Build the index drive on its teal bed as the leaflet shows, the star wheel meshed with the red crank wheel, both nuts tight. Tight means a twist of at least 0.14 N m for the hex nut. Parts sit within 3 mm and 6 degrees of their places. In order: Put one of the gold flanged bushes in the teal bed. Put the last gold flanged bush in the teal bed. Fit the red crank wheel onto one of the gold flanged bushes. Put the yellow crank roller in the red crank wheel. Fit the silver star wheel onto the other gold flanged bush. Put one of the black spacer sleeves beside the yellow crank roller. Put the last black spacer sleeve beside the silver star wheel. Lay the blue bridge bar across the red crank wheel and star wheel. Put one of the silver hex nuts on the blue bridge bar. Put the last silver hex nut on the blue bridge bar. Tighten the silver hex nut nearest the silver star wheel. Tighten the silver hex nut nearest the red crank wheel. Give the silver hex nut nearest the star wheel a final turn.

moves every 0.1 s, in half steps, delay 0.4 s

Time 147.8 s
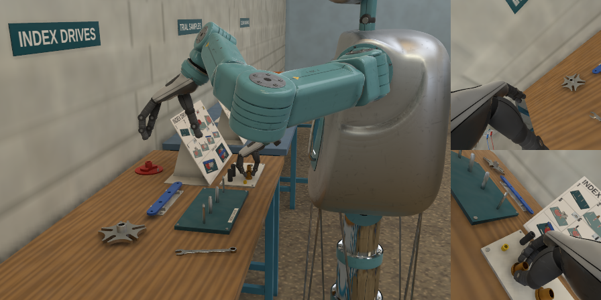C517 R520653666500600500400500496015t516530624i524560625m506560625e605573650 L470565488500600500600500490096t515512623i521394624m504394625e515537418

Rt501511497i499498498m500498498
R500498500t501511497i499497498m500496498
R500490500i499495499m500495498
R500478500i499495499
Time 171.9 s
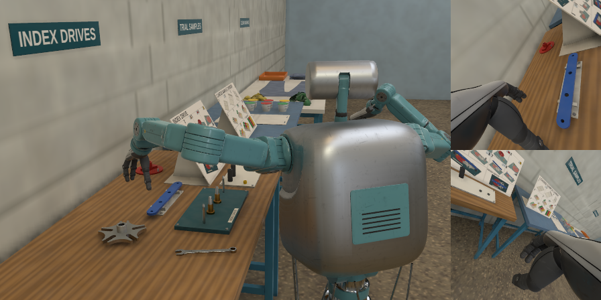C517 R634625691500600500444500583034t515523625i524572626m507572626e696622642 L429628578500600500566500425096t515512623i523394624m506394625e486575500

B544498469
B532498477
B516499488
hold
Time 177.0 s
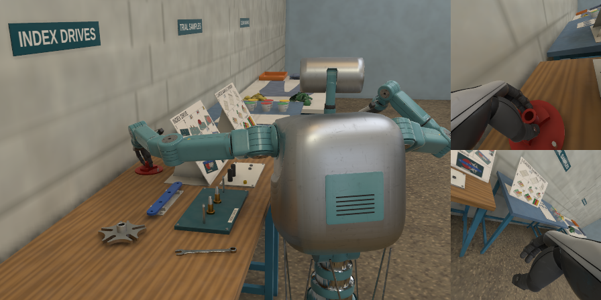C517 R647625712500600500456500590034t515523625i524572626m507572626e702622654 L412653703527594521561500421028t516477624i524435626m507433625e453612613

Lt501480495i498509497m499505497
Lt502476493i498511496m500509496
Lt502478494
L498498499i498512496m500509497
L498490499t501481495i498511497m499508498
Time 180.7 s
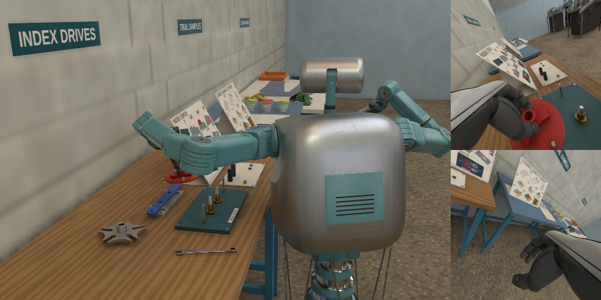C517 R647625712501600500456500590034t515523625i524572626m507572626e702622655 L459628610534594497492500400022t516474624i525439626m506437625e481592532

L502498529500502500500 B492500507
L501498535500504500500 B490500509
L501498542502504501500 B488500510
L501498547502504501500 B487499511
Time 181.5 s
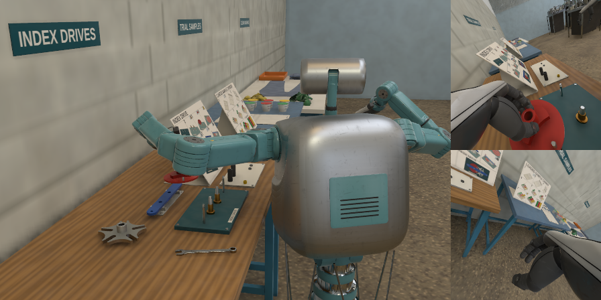C517 R643625708501600500453500588034t515523625i524572626m507572626e701622653 L459628610534594497492500400022t516475624i525439626m506437625e476591529

L504498558500506500500 B485499514
L502498557502506501500 B485499513
L502498554502506501500 B485500512
L502496549 B486500512
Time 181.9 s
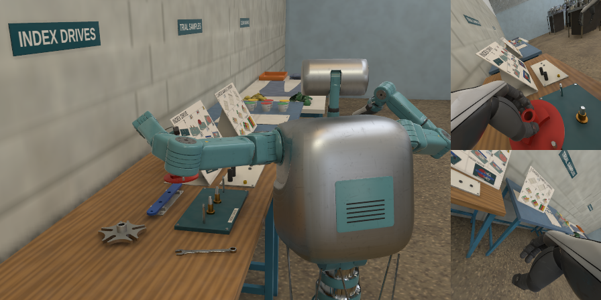C517 R639625703501600500449500586034t515523625i524572626m507572626e699622651 L458628610534594497493499400022t516475624i525439626m506437625e472591526

L502498545500504500500 B488500511
L501498542500504500500 B489500510
L503500536500504500500 B490500509
L502498529 B492499507
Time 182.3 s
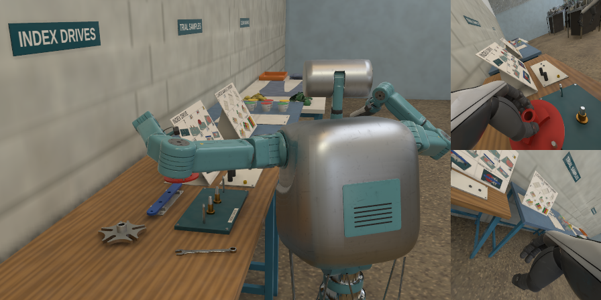C517 R635625699501600500446500584034t515523625i524572626m507572626e697622649 L459628611534594497492500400022t516475624i525439626m506437625e467591524

L502498522502502501500 B494499505
L501498514 B496500503
L501498507
L500498500 B500500501
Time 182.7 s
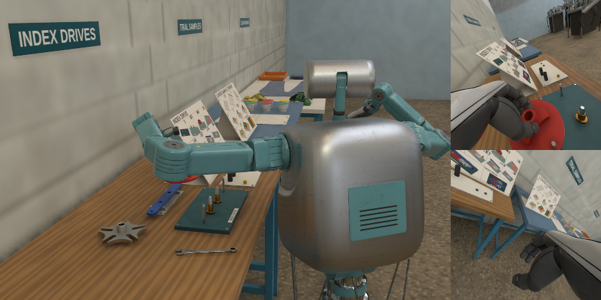C517 R632625695501600500443500582034t515523625i524572626m507572626e695622647 L458628610534594497492500400022t516475624i525439626m506437625e464593523

L503498502 B500500502
L505498503500502500500 B500501503
L505498507 B499501504
L505498512500502500500 B499501505
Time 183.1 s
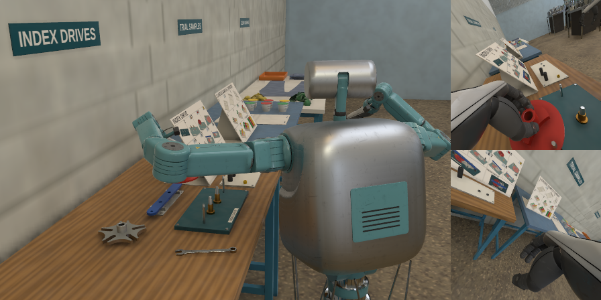C517 R632625694501600500443500582034t515523625i524572626m507572626e695622647 L459628610534594497492500400022t516475624i525439626m506437625e464593522

L508498514500502500500t502479494 B499501506
L509498517500504500500 B499501507
L509498521500504500500 B499501509
L510498522500504500500 B499502510
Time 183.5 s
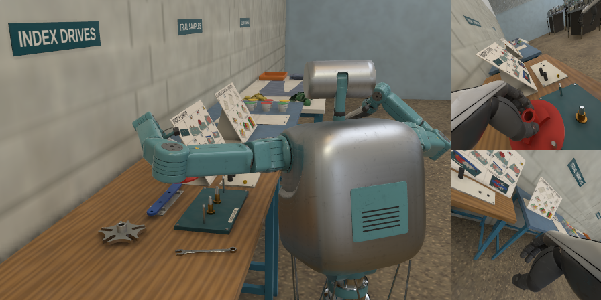C517 R630625695501600500442500581034t515523625i524572626m507572626e694622647 L459628610534594497492500400022t516475624i525439626m506437625e463593522

L512498523500504500500 B499502511
L513498526500504500500 B498502512
L514498531500506500500 B498502513
L516498532500506500500 B498502514
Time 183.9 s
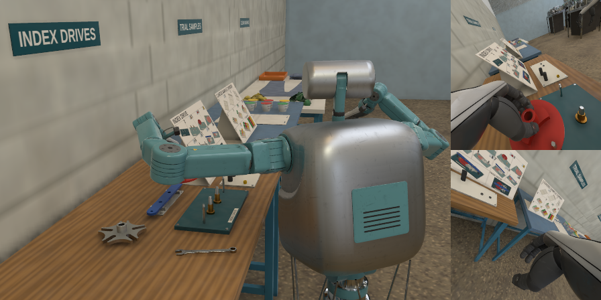C517 R626625695501600500440500580034t515523625i524572626m507572626e692622649 L459628610534594497492500400022t515475624i525439626m506437625e462594521

L517498535500506500500 B498503515
L519498536500506500500i497513495 B498503516
L518498538500506500500 B498503517
L520498541500508500500 B498503518
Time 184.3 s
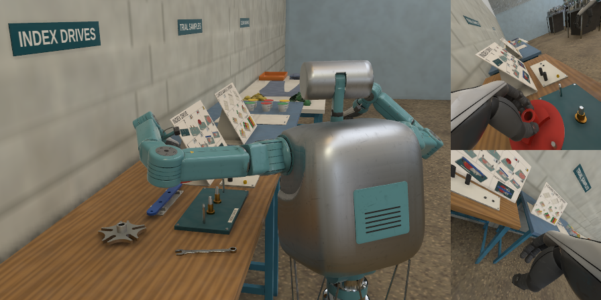C517 R620625695501600500437500577034t515523625i524572626m507572626e687622652 L459628610534594497492500400022t515475624i525439626m506437625e460596521

L522498542501508498500 B498503518
L522498542502508501500 B498503519
L523498545502508501500 B497503520
L523498548500508500500 B497503521
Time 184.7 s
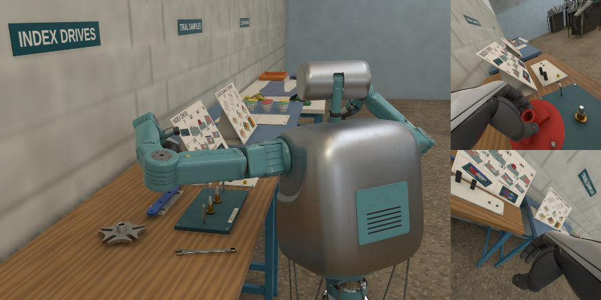C517 R612625695501600500433500574034t515523625i524572626m507572626e682622655 L459628610534594497492499400022t515475624i524439625m506437625e457598521

L525498549500508500500 B497504521
L525498549500508500500 B498504522
L527498550500510500500 B497504522
L526498552502510501500 B497504523
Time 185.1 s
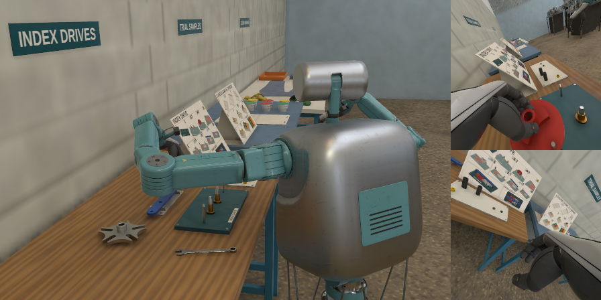C517 R602625694501600500428500570034t515523625i524572626m507572626e674622659 L459628610534594497492500400022t515475624i524439625m506437625e455601521

L528498553502510501500e492504555 B497504523
L527498554500510500500e493500556 B497504524
L527498554500510500500 B497504524
L529498553500510500500 B497504524
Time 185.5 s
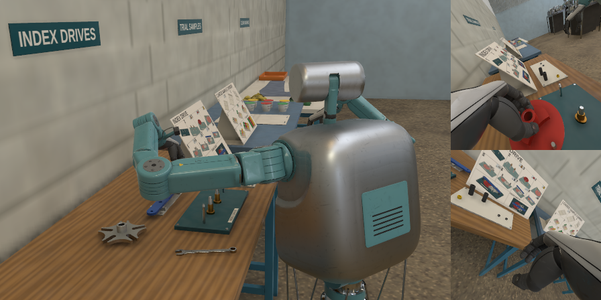C517 R592626693501600500424500565034t515523625i524572626m507572626e666622662 L459628610534594497492500400022t515475624i524439625m506437625e453605521

L528498555500508500500 B497504524
L527498557500508500500 B497504524
L528498555502510501500 B497504524
L529498553503510499500 B497504524
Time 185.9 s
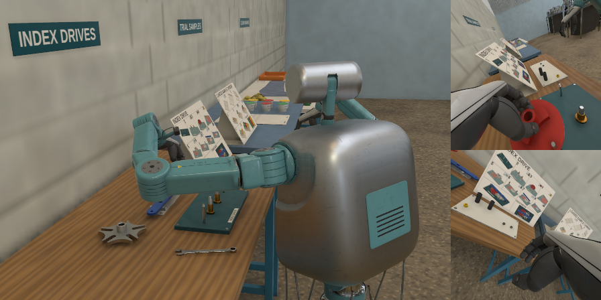C517 R580625691501600500419500559034t515523625i524572626m507572626e656622665 L459628610534594497492500400022t515475624i524439625m506437625e452605521

L528498553500510500500 B497504524
L527498554500510500500 B497504524
L527498554500510500500 B497504524
L528498553500510500500 B497504524
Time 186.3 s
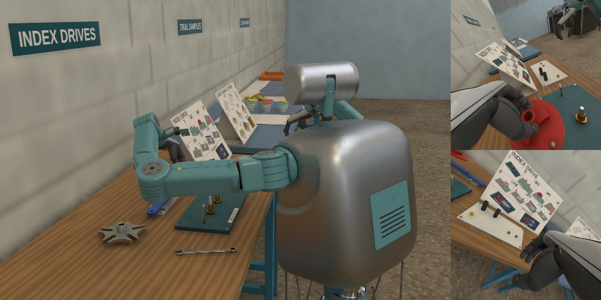C517 R568625687501600500415500553034t515523625i524572626m507572626e647622668 L459628610534594497492500400022t515475624i524439625m506437625e452607522

L528498553502508501500 B497504523
L526496552502508501500e507490552 B497504522
L527496550500510500500e508488551 B497504522
L525498549500510500500 B497504522
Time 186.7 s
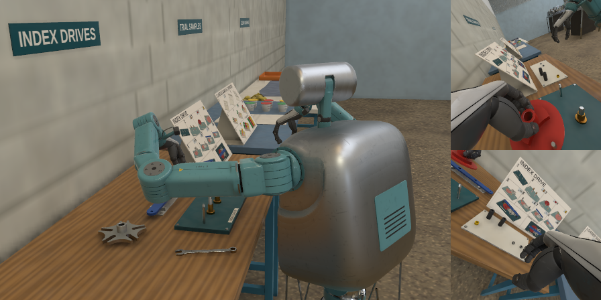C517 R557625683501600500411500546034t515523625i524572626m507572626e637622670 L459628610534594497492499400022t515475624i524439625m506437625e454607522

L523500548502508501500 B497503521
L524498546502508501500 B497503520
L523498545500508500500 B498503520
L522498542500508500500 B498503519
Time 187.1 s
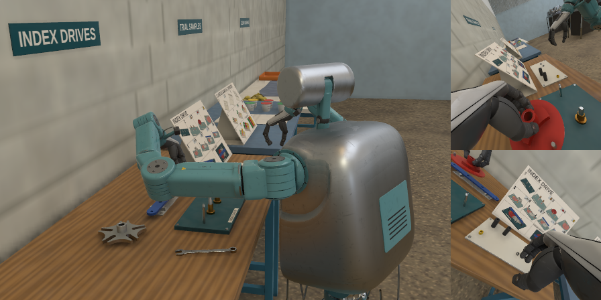C517 R547626678501600500408500540034t515523625i524572626m507572626e627622671 L459628610534594497492500400022t515475624i524439625m506437625e456605523

L520498541500506500500 B498503518
L521496540500506500500 B498503518
L520496537500506500500 B498503517
L517498535502506501500 B498503516
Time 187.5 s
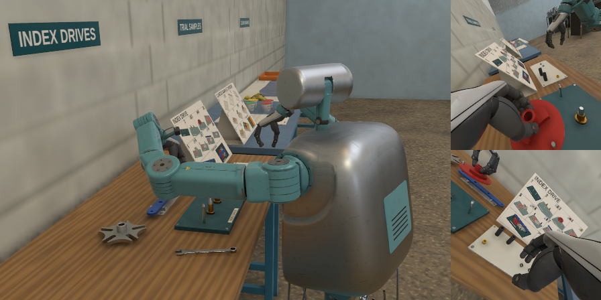C517 R538625674500600500406500534034t515523625i524572626m507572626e618622671 L459628610534594497492500400022t515475624i524439625m506437625e459605523

L516498532502506501500 B498503514
L516498532500506500500 B498502513
L515498529500506500500 B498502513
L513498526500504500500 B498502512
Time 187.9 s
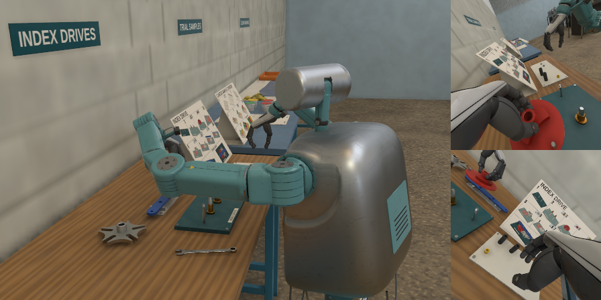C517 R531625669500600500404500529034t515523625i524572626m507572626e611622671 L459628610534594497492500400022t515475624i524439625m506437625e463604524

L510498522500504500500 B499502510
L510498522500504500500 B499502509
L510498519 B499501508
L507498516499502502500 B499501507
